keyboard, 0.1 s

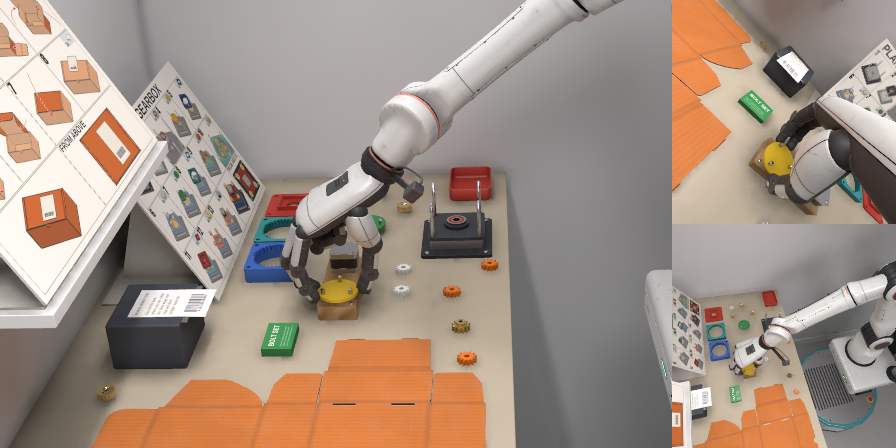R -71 835 1479, 0 100 9, -100 0 -1, 54, tips 21 29 177, 34 105 178, 9 104 178, -14 58 82, -31 59 75. Base. Camera 1677, -4 44 90, 100 9 0

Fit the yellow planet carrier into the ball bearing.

> r13 s1 x15
